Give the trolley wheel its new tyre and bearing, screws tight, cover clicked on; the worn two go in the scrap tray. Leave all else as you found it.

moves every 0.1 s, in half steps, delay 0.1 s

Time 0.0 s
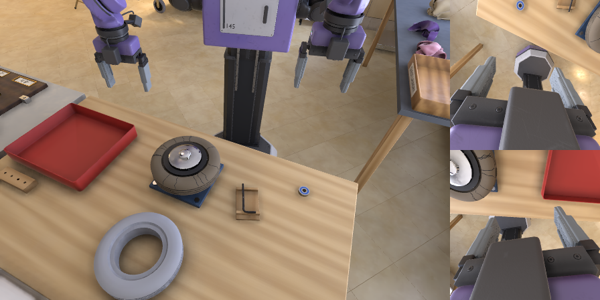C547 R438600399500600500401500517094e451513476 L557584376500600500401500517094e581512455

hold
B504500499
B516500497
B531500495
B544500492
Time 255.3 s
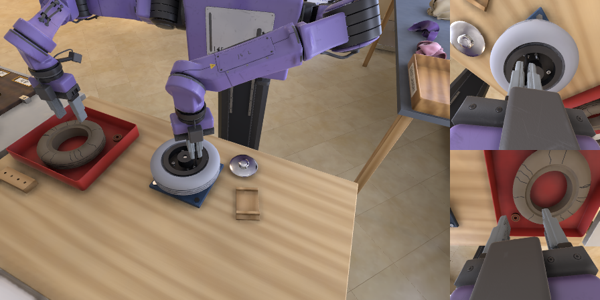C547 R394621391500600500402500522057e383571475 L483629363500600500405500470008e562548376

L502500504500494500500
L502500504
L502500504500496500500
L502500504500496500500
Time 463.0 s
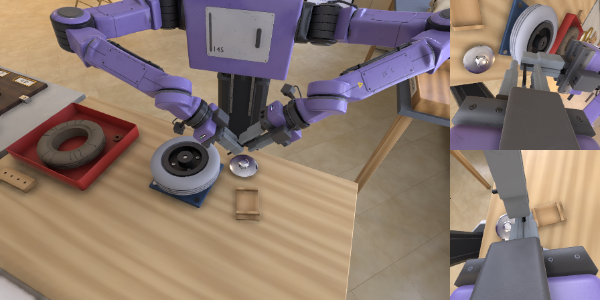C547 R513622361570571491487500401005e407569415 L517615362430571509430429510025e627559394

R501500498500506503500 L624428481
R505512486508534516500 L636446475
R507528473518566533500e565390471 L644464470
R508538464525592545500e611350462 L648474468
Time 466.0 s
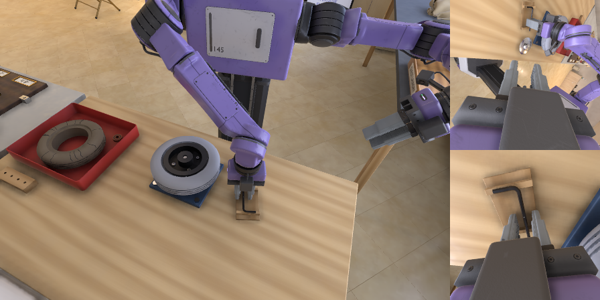C547 R517658350500600500400500504030e464560399 L581599349430571509430429510025e646575422

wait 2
R499482502
R499462502
R500430503e486456510
R500410510e480442515
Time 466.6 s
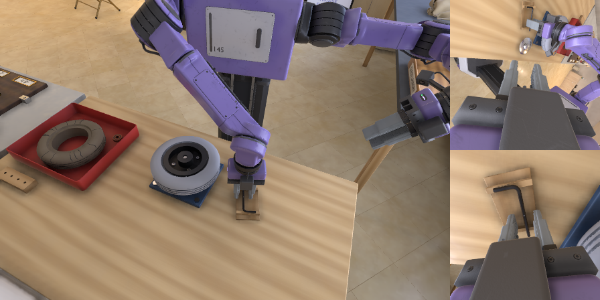C547 R517656350500600500400500504030e463558399 L581599349430571509430429510025e646575422

R504418540e476432520
R505444572500500500520e478430524
R508478599e484436526
R507502613e493444524
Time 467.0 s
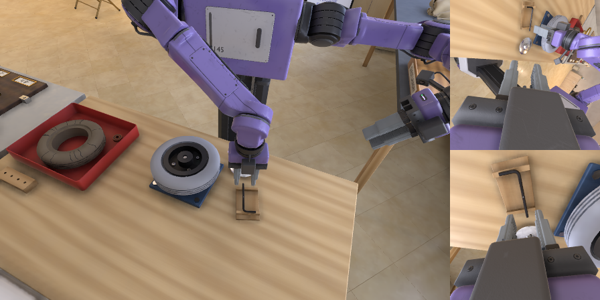C547 R517644355500600500400500504049e460548402 L581599349430571509430429510025e646575422

R508518619e501452523
R508522616e506458522
R504518587
hold
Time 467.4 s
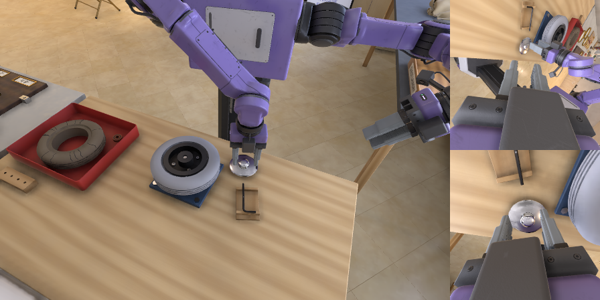C547 R518645373500600499400500504050e460540406 L581599349430571509430429510025e646575422

R500504520
hold
hold
hold
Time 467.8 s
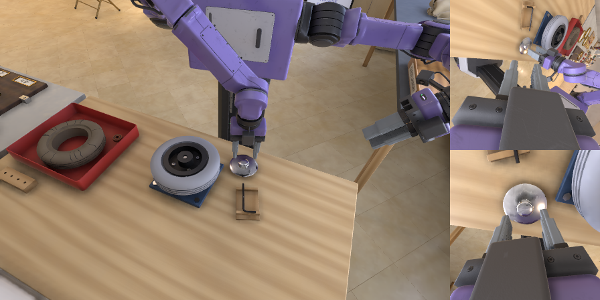C547 R519646379500600500400500504050e460538407 L581599349430571509430429510025e646575422

R500532500
R499562502
R499572502
R499558502
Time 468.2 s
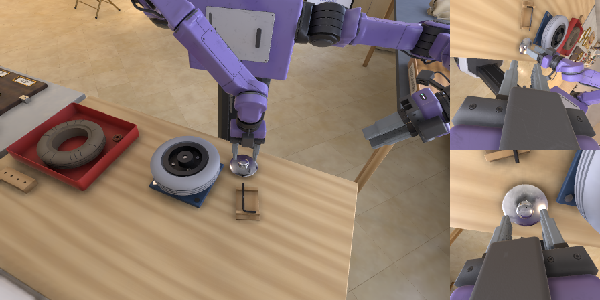C547 R519650379500600500400500504050e462540406 L581599349430571509430429510025e646575422

R502534501
hold
hold
hold
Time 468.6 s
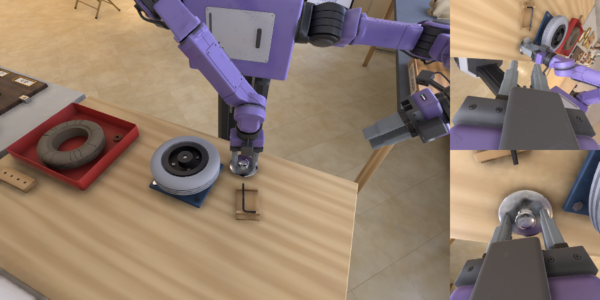C547 R519657379500600500400500504050e464543404 L581599349430571509430429510025e646575422

hold
R499500502500500500460
R499500502500500500460
R499500502500500500460
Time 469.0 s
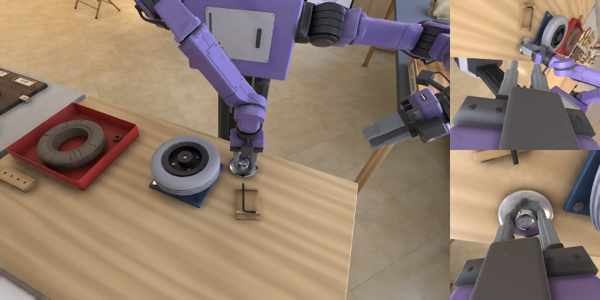C547 R519658379500600500400500504033e465544404 L581599349430571509430429510025e646575422

R498500499500500500490
R498500499500500500490
R500500500500500500490
R500500500
Re495504497
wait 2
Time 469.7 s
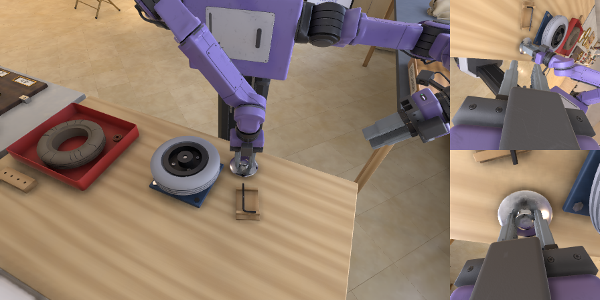C547 R519658379500600500400500504032e464544404 L581599349430571509430429510025e646575422

hold
hold
hold
R500462500
R500426500
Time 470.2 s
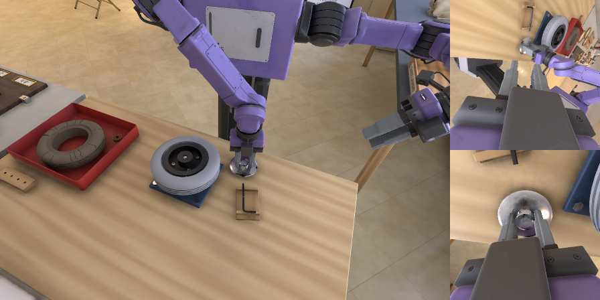C547 R519658379500600500400500504032e464544404 L581599349430571509430429510025e646575422

R500394500e467442528
R499384502e462442532
R496380499e461444534
R485384497e456448535
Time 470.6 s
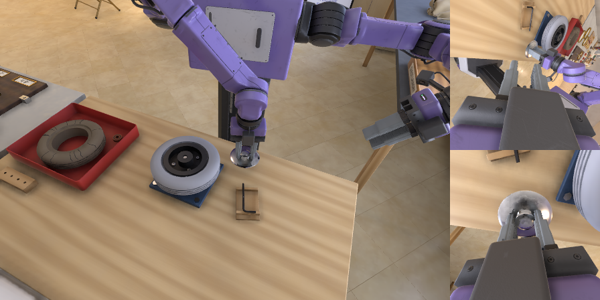C547 R519644379500600500400500504032e460536407 L581599349430571509430429510025e646575422

R451410489e438458532
R415440481e419472528
R381470474e404486525
R364490469e399496524
